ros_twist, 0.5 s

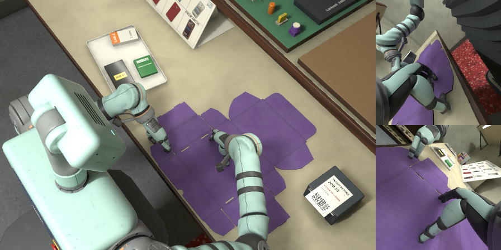R 461 40 12, 1 4 -100, 16 99 4, 81, tips 13 -11 103, 18 89 104, 3 90 105. L 321 163 1, 3 -14 -99, -22 97 -14, 23, tips 13 -14 91, 13 -63 92, 5 -37 63. Base. Camera -35 -471 1312, 31 42 -85, 81 -59 0

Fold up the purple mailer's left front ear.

right_twist: {linear: {x: 0.000, y: 0.000, z: 0.000}, angular: {x: 0.00, y: 0.00, z: 0.00}}
right_gripper: {position: 0.073}
right_thumb: {thumb_x: 0.001, thumb_y: 0.003, thumb_z: 0.001}
right_index: {index_x: 0.000, index_y: 0.000, index_z: 0.000}
right_middle: {middle_x: 0.000, middle_y: 0.000, middle_z: 0.000}
left_twist: {linear: {x: 0.001, y: -0.004, z: 0.026}, angular: {x: -0.29, y: -0.07, z: 0.01}}
left_gripper: {position: 0.010}
left_thumb: {thumb_x: 0.004, thumb_y: -0.003, thumb_z: 0.001}
left_index: {index_x: 0.000, index_y: 0.000, index_z: 0.000}
left_middle: {middle_x: 0.000, middle_y: 0.000, middle_z: 0.000}
cmd_vel: {linear: {x: 0.000, y: 0.000}, angular: {z: 0.000}}
